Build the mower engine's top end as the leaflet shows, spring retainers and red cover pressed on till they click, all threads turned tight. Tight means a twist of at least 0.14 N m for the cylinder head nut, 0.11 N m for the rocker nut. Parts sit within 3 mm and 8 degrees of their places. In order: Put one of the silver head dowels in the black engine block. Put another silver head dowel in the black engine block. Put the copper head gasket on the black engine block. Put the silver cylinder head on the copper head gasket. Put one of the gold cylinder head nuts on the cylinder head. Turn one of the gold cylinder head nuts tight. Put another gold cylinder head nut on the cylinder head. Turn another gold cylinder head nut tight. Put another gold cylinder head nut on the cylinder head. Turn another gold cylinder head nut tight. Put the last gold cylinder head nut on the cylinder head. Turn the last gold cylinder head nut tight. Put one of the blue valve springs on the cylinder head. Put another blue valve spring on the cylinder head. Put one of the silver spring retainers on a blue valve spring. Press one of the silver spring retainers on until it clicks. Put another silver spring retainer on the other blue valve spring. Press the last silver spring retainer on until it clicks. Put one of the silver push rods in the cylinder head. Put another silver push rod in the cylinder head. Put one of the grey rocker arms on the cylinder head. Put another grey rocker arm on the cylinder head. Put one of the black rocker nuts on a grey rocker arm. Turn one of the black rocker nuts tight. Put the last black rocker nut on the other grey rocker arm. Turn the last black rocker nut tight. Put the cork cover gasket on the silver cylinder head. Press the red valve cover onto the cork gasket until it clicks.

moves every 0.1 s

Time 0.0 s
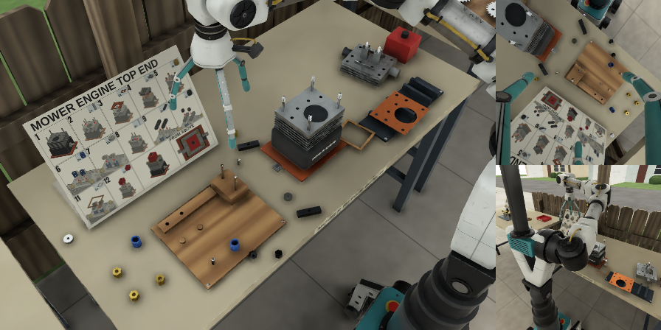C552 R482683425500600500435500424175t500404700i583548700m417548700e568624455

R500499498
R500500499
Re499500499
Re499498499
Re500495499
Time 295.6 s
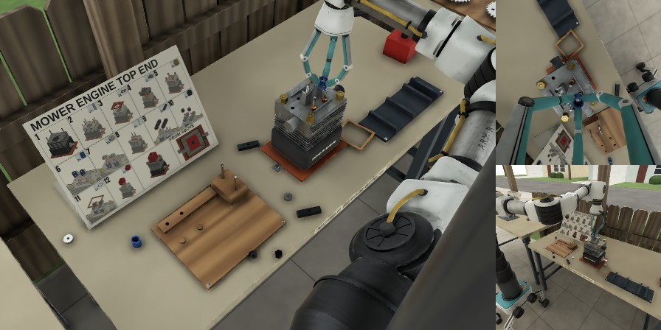C552 R544692461498600499475498403017t500485699i512507699m487507699e599631386

R515512517501474500500
R507514507
R503509502t500505499i492496498m507495498
hold
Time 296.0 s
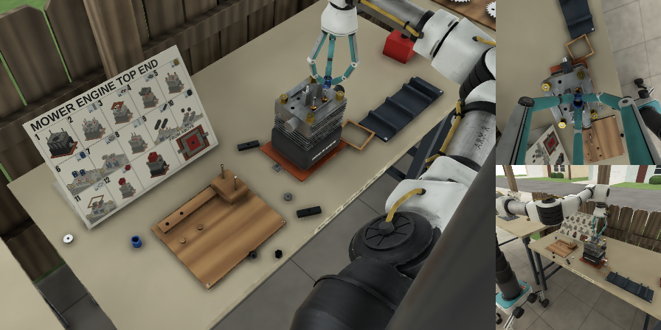C552 R547696464498600499491499400017t500485699i512507699m486507699e598633387

Ri492496497
R500499498501500500500m508496497
hold
hold
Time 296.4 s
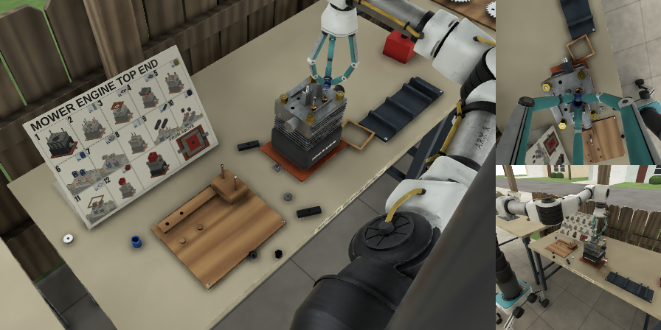C552 R547696464498600499491499400017t500485699i512507699m486507699e598632387

R500498498
hold
R500501498
R501505498500500501500
R501513498
R501521498
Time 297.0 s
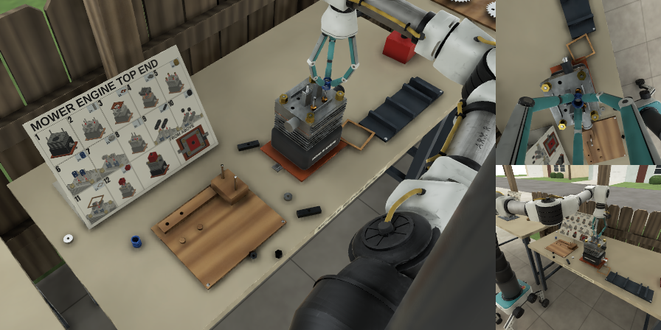C552 R547698464498600499491499400017t500485699i512507699m486507699e599632387

R500527498
R500528498
R500521498
hold
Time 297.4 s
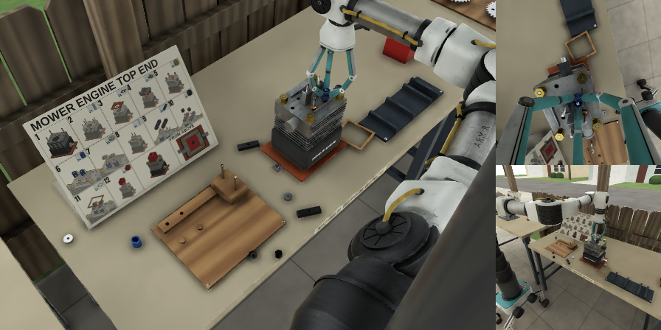C552 R547706464498600499491499400017t500485699i512507699m486507699e599633386

hold
hold
hold
Rt500504499i495497498m506497498
Rt500501499i498499499m502499499
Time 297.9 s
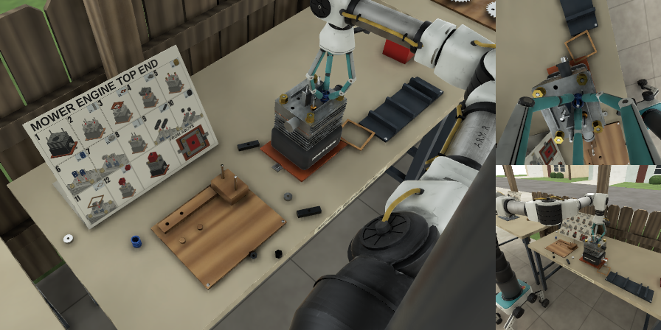C552 R547708464498600499491499400017t500485699i512507699m486507699e599632386

Rt500499500i501500500m499500500
Rt500499500i501501500m499501500
Rt500498500i501501500m498501500
Rt500497500i502501500m498501500
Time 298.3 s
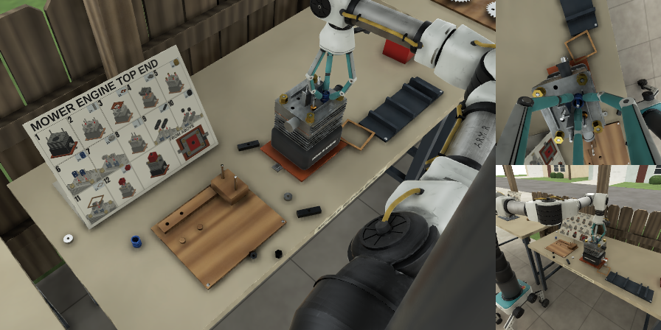C552 R547708464497600499491499400021t500483699i514508699m485509699e599632386

Rt500497500i503501500m497501500
Ri503502500m498501500
Rt500499500
Rt500499500i502501500m500501500
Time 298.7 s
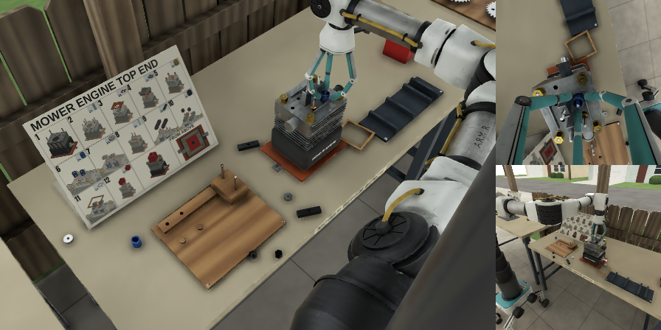C552 R547707464497600499491499400028t500479699i518510699m482510699e599632386

Ri501501500
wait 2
R500483498
R499467498
R493452494
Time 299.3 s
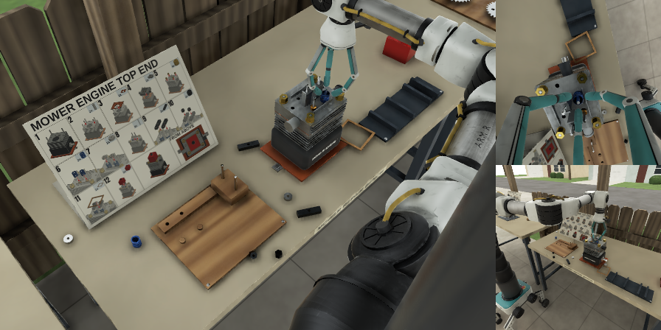C552 R547702464497600500491499400029t500479699i518510699m482510699e599632386

R484448488t500497500i502501500m498501500
R466460476500499500500
R449477465t500498500m498501500
R436498457499498499500
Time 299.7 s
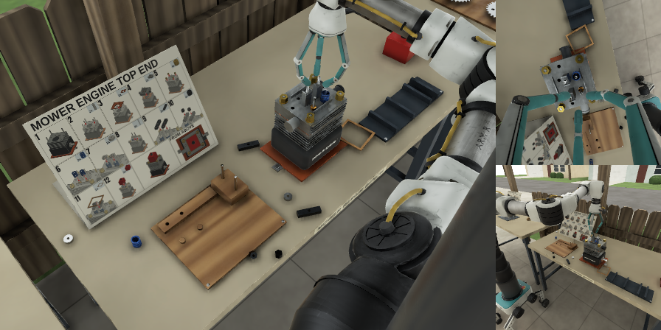C552 R536691457497600500491500400033t500476699i520511699m480511699e598632387

R431513454
R430524453500498499500e481515513
R431531453e479515513
R431533453500498500500
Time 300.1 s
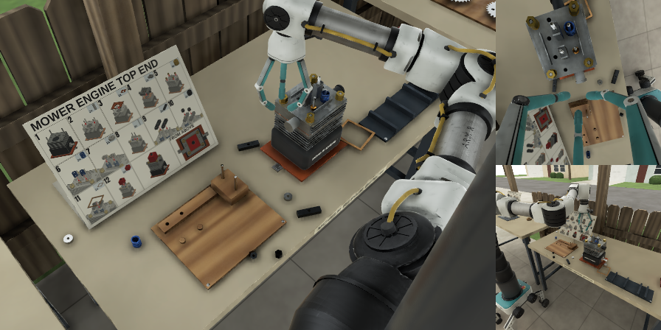C552 R515699443499600500493500400034t500476699i520511699m480512699e592637391

R432534454
R432534454
R432535454500499500500
R433534454500498500500
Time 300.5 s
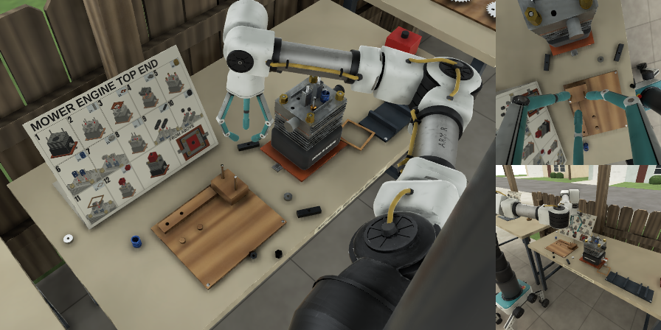C552 R494710430499600500494500400034t500476699i520511699m480512699e581645396

R432535454
R432534454
R432535453500499500500
R432534453500498500500
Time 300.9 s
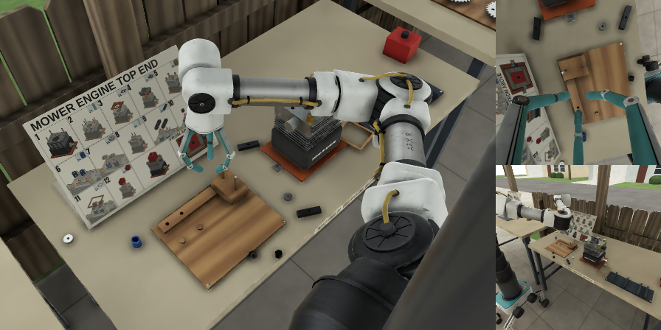C552 R473721416500600500496499400034t500476699i520511699m480511699e565655399

R432535453e442530502
R432534454e440530498
R432534454
R433534454501498500500
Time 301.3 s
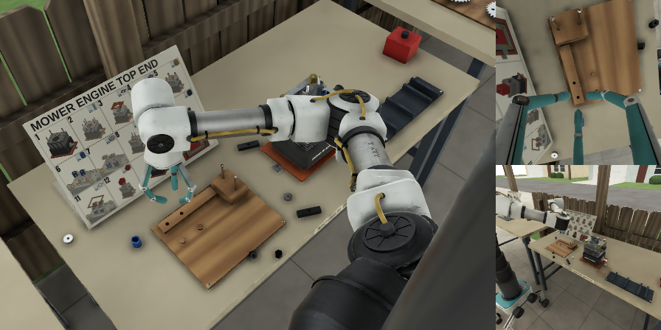C552 R452732402500600499498499400034t500476699i520511699m480511699e546665399

R434534455
R440531459
R448526464
R465517475501499501500
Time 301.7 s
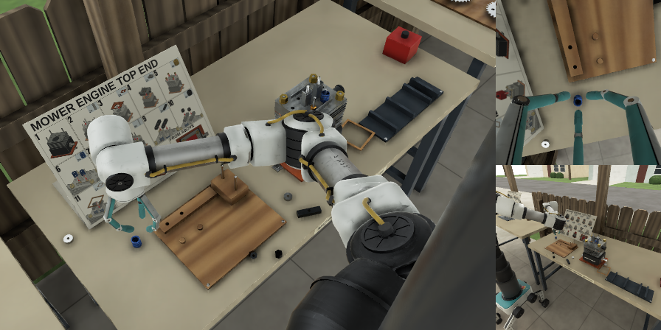C552 R434742389501600500499500400034t500476699i520511699m480511699e526674395

hold
hold
hold
hold
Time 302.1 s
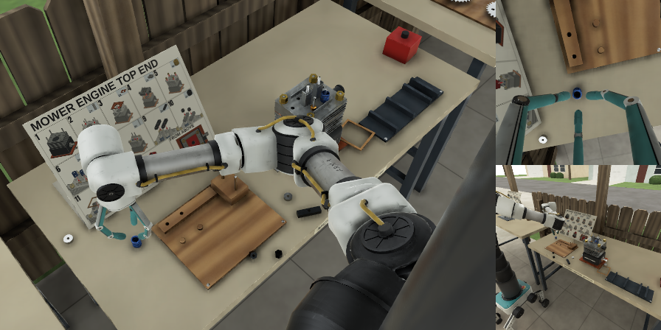C552 R430743387500600500500500400034t500476699i520511699m480512699e522675393

hold
hold
hold
R500499500
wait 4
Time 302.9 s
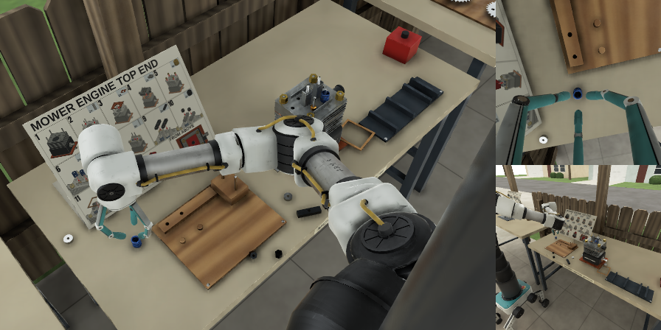C552 R430743388500600500500500400034t500476699i520511699m480512699e522675393

R500511499
R499522500
R499530500
R499528500
